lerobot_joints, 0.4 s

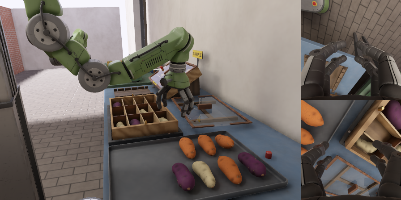R joints 11 0 27 87 115 160 -14, 464 -252 116, -4 10 -99, -41 91 10, 90, tips 18 -53 146, 18 53 146, -18 53 147, -18 -53 147. L joints 60 -11 49 76 117 151 -27, 276 540 142, 0 0 -100, -12 99 0, 19, tips 19 17 146, 18 -17 146, -18 -17 146, -18 16 147. Torso joints 789. Base. Camera 54 -891 398, 42 86 -31, 89 -45 -4
{"right_j1.pos": 11.3, "right_j2.pos": -0.4, "right_j3.pos": 27.4, "right_j4.pos": 87.0, "right_j5.pos": 115.0, "right_j6.pos": 160.1, "right_j7.pos": -13.6, "right_grip.pos": 71, "right_thumb_x.pos": 18.4, "right_thumb_y.pos": -52.9, "right_thumb_z.pos": 146.3, "right_index_x.pos": 18.4, "right_index_y.pos": 52.8, "right_index_z.pos": 146.3, "right_middle_x.pos": -18.4, "right_middle_y.pos": 52.6, "right_middle_z.pos": 146.7, "right_ring_x.pos": -18.4, "right_ring_y.pos": -52.9, "right_ring_z.pos": 146.7, "left_j1.pos": 60.5, "left_j2.pos": -11.0, "left_j3.pos": 49.2, "left_j4.pos": 75.8, "left_j5.pos": 117.3, "left_j6.pos": 151.4, "left_j7.pos": -26.6, "left_grip.pos": 15, "left_thumb_x.pos": 18.6, "left_thumb_y.pos": 17.3, "left_thumb_z.pos": 146.5, "left_index_x.pos": 18.4, "left_index_y.pos": -17.2, "left_index_z.pos": 146.4, "left_middle_x.pos": -18.4, "left_middle_y.pos": -16.8, "left_middle_z.pos": 146.3, "left_ring_x.pos": -18.4, "left_ring_y.pos": 16.4, "left_ring_z.pos": 146.6, "t1.pos": 788.9, "forward.pos": 0.0, "left.pos": 0.0, "turn_left.pos": 0.0}

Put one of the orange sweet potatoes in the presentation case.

{"right_j1.pos": 21.2, "right_j2.pos": 0.7, "right_j3.pos": 24.3, "right_j4.pos": 89.0, "right_j5.pos": 116.1, "right_j6.pos": 160.4, "right_j7.pos": -5.3, "right_grip.pos": 72, "right_thumb_x.pos": 18.4, "right_thumb_y.pos": -53.1, "right_thumb_z.pos": 146.3, "right_index_x.pos": 18.4, "right_index_y.pos": 53.2, "right_index_z.pos": 146.2, "right_middle_x.pos": -18.4, "right_middle_y.pos": 52.9, "right_middle_z.pos": 146.7, "right_ring_x.pos": -18.4, "right_ring_y.pos": -53.2, "right_ring_z.pos": 146.7, "left_j1.pos": 60.4, "left_j2.pos": -11.0, "left_j3.pos": 49.2, "left_j4.pos": 75.8, "left_j5.pos": 117.3, "left_j6.pos": 151.4, "left_j7.pos": -26.6, "left_grip.pos": 15, "left_thumb_x.pos": 18.6, "left_thumb_y.pos": 17.4, "left_thumb_z.pos": 146.5, "left_index_x.pos": 18.4, "left_index_y.pos": -17.3, "left_index_z.pos": 146.4, "left_middle_x.pos": -18.4, "left_middle_y.pos": -16.8, "left_middle_z.pos": 146.4, "left_ring_x.pos": -18.4, "left_ring_y.pos": 16.7, "left_ring_z.pos": 146.7, "t1.pos": 788.9, "forward.pos": 0.0, "left.pos": 0.0, "turn_left.pos": 0.0}
